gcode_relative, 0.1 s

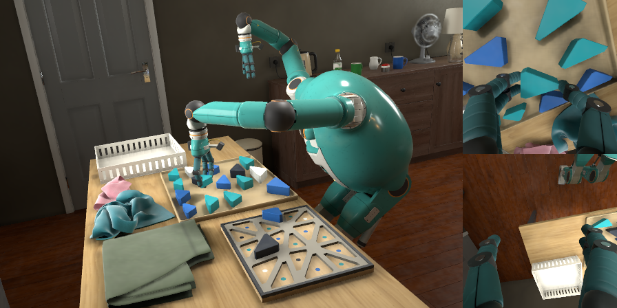R 299 -401 1093, 0 0 -100, 0 100 0, 126, tips 0 -75 146, 12 74 147, -12 74 147. L 592 196 839, 0 0 -100, 44 90 0, 56, tips 0 37 145, 12 -36 146, -12 -37 146. Base. Camera 658 1480 1361, -12 -94 -33, -98 16 -9

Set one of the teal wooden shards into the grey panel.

T2 G91 G1 X-8.8 Y17.0 Z0.2 A0.0 B-0.1 C-7.8 S41.3
